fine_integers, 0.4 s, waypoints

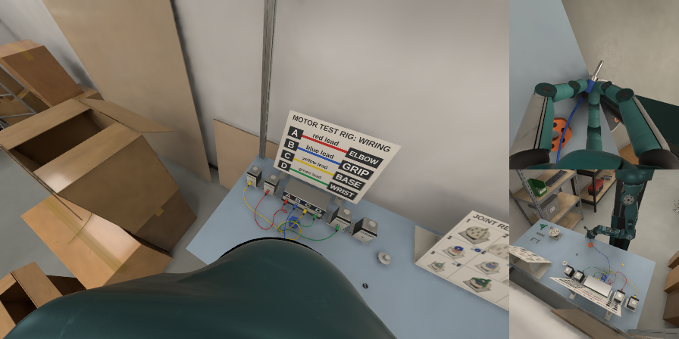R 11 -312 25, -44 -24 -86, -48 88 0, 5, tips 0 -21 151, 6 3 153, -4 2 151. Base. Camera 100 20 822, 57 17 -81, 29 -96 0
1058,-31247,2533,6491,-25452,1790,486,0,-2110,15054,590,341,15321,-370,214,15133,0,0,0

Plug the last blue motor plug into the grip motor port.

1034,-31241,5062,6471,-25432,1814,1860,0,-510,14254,-2110,-1159,13121,2030,-1186,13233,-7,0,-6
